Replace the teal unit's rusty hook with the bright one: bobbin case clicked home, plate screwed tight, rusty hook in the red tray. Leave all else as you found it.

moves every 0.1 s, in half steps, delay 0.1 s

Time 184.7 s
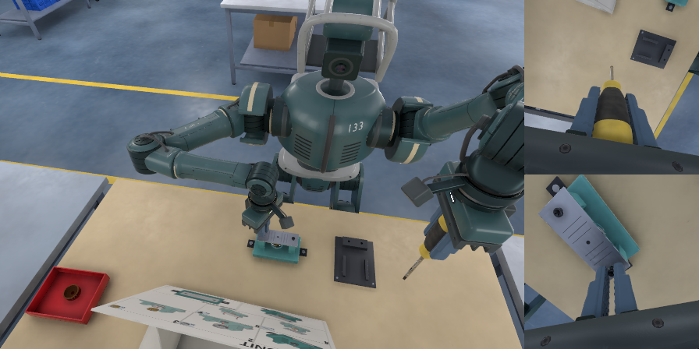C548 R500683361500600500440500420007e429632387 L567609310500600500513500599029e613576365

R500510500
R500510500
R500510500
R500500500
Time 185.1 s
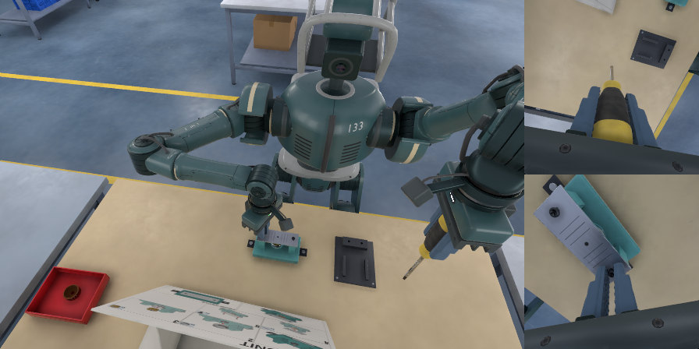C548 R499685361500600500440500420008e429633387 L567609310500600500513500599029e613576364

hold
hold
hold
hold
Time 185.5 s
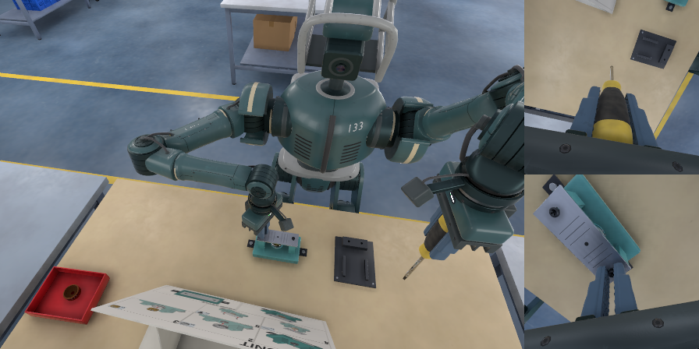C548 R499685361500600500440500420008e429633387 L567609310500600500513500599029e613577365

hold
R501500498500546500500
R501500498500592500500
R501500498500612500500
R502500501498614499500e502490501
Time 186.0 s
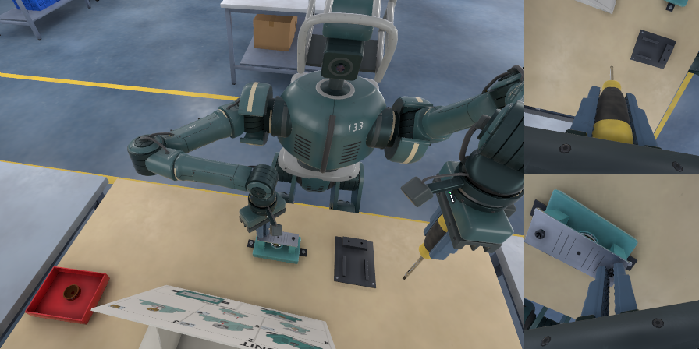C548 R499685361500600500407500462008e429633387 L567609310500600500513500599029e613576364

R502500501498614499500
R503500500498612499500
R503500500501614498500
R504500501500614497500
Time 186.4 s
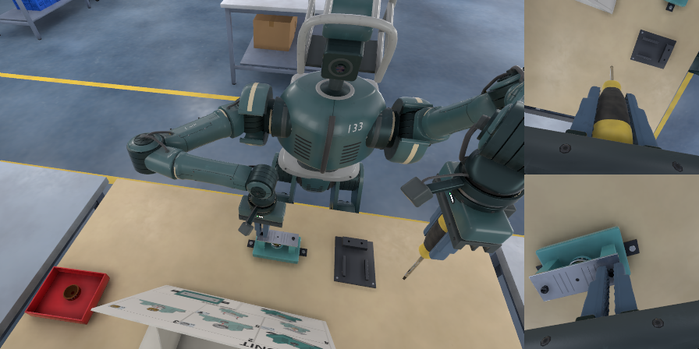C548 R499685361499600500410499543008e429631387 L567609310500600500513500599029e613577365

R504500501498614499500e500492500
R504500501498614499500
R506500499500614497500
R506500499500614497500
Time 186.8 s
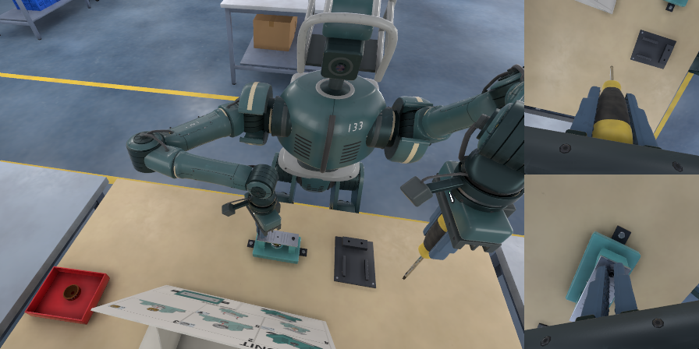C548 R499685361499600500472499596008e429630387 L566609310500600500513500599029e613576365

R506500499498612499500e500492500
R507500498498612499500
R505500496497614498500
R505500496497616498500
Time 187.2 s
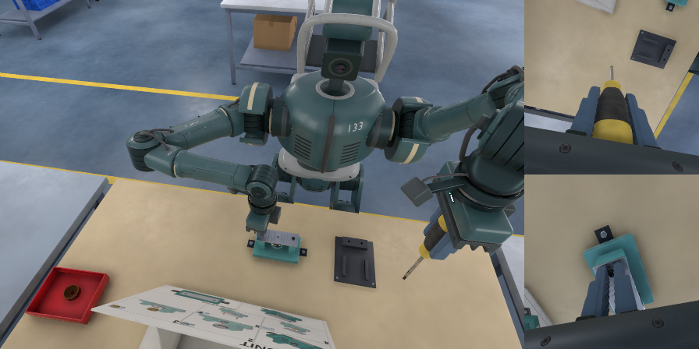C548 R499685362499600501552500585008e429629387 L567609310500600500513500599029e613577365

R505500496497614498500e499494502
R505500496498616499500
R505500496498616499500
R504500495497614498500e502494501
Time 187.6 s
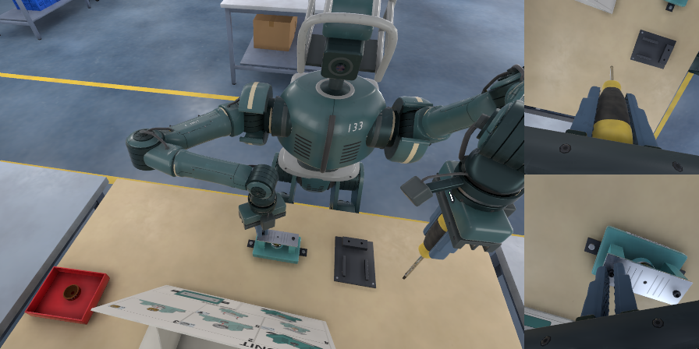C548 R499685362499600501599501517008e429628387 L567609310500600500513500599029e613576365

R504500495497612498500
R504500495498612499500
R504500495498614499500e503490500
R502502494497616500500
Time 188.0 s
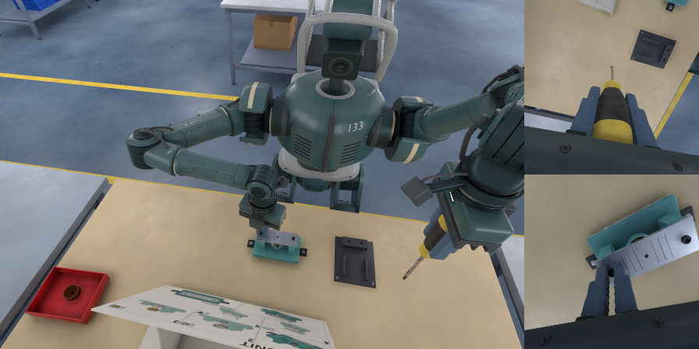C548 R499685362500600501579501438008e429627388 L567609310500600500513500599029e613577365

R501502496497612500500
R501500496498606499500
R501498496498568499500
R501496496
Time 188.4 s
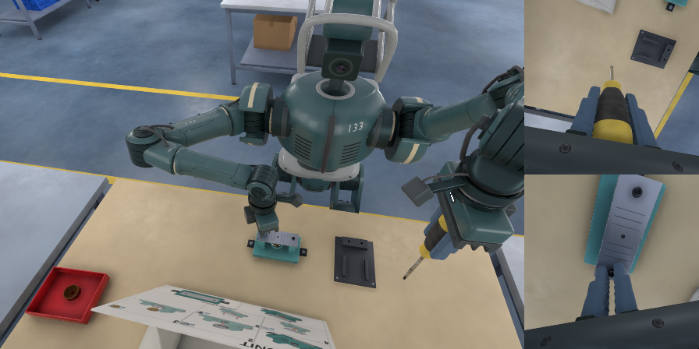C548 R500685362500600501521501402008e429626388 L567609310500600500513500599029e613577365

hold
R500494497
hold
hold
R500500500500500500500
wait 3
R500500500500500500509
hold
hold
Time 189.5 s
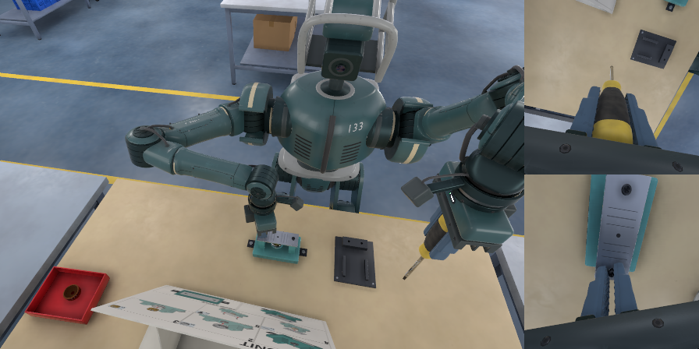C548 R500685362500600501519501402008e429626388 L567609310500600500513500599029e613577365

hold
hold
hold
R500494500
